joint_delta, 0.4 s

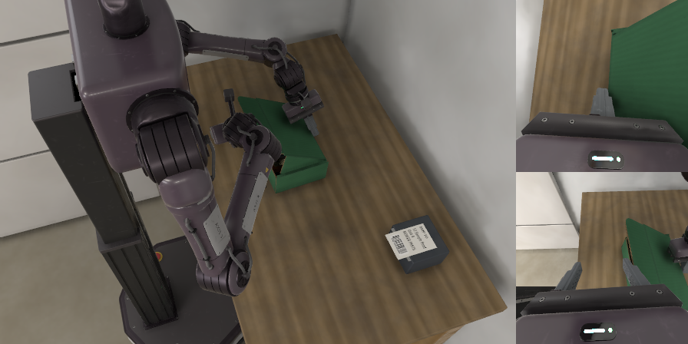R joints 6 25 -49 123 -62 -44 33, 245 100 219, 2 67 -74, 100 3 5, 76. L joints 16 27 -29 82 -52 -34 -11, 517 114 88, 31 -41 -86, -94 -2 -33, 0. Torso joints 940. Base. Camera 56 -724 1235, 18 54 -82, 95 -31 0

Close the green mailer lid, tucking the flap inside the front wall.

L496501501502506503498500 B500500500
